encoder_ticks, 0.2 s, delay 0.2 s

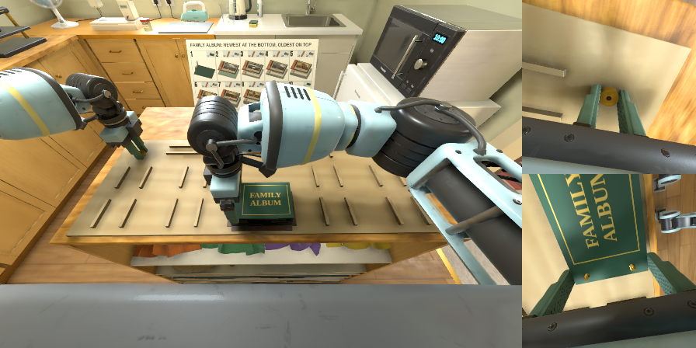R joints 113 3 -87 97 -91 95 4, 400 62 63, -1 -4 -100, -100 -1 1, 100. L joints 123 48 -111 70 -80 77 -69, 599 403 21, 0 0 -100, 100 2 0, 24. Torso joints 416. Base. Head 0 52. Camera 184 0 435, 62 0 -79, 0 -100 0
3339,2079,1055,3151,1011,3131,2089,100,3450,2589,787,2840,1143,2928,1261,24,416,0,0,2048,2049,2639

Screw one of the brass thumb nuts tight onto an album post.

3341,2075,1054,3147,1013,3135,2089,110,3449,2589,787,2839,1143,2926,1260,16,416,0,0,2048,2047,2638
